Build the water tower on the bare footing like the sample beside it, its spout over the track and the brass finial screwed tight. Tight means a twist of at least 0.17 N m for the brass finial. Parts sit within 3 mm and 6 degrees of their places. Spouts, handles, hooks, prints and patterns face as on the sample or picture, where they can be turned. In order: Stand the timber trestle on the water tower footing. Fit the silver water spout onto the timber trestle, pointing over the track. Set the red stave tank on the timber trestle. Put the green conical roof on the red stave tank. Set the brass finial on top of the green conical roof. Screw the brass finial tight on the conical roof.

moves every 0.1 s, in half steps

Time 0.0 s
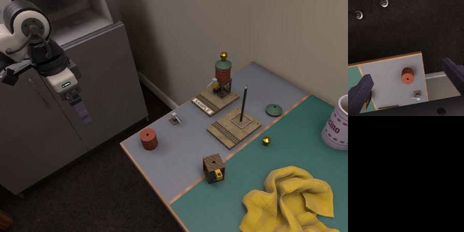C548 R426607353500600499437500577110e369587295

hold
B505500500
B518500500
B533500500
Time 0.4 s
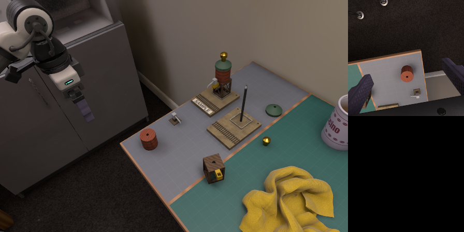C548 R428607354500600500437500577110e371587297

B542500500
B539500499
B526500499
hold
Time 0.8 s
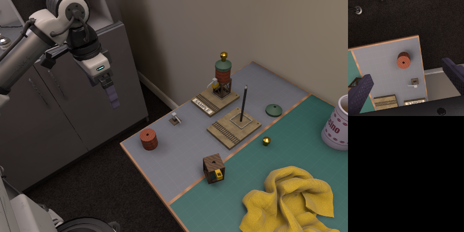C548 R442608365500600499437500577110e383586307

hold
hold
hold
hold
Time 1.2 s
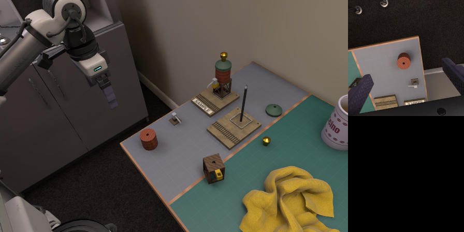C548 R441607364500600499437500577110e383586307

hold
hold
R518500492497502503493e507480498
R542500484495506506500e518456498
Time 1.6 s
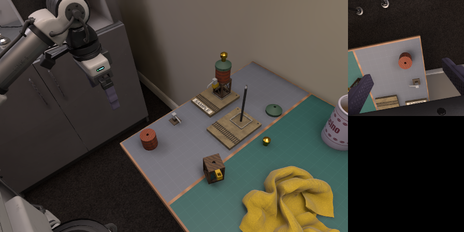C548 R443607363499600498438501578109e384585307

R565500472493510510500e531464522
R583502464492512512500e544482547
R594512461491514513500e553492561
R594524461489514515500e560488559
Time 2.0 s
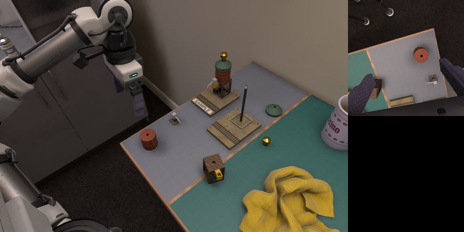C548 R459608357490599493444500583103e393579315

R590536460489514515500e564498563
R586546461489514515500e569504564
R583554464491514516500
R580560467492514515500
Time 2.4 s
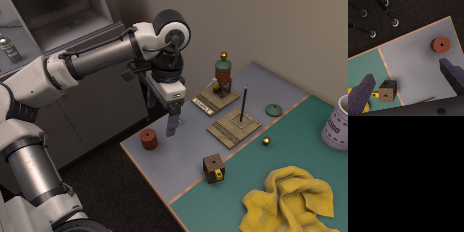C548 R480619348475596487455500589103e407579329

R578562467492514515500
R576564469492514515500
R578564467494514516500e592508544
R578564467494514516500e599512540
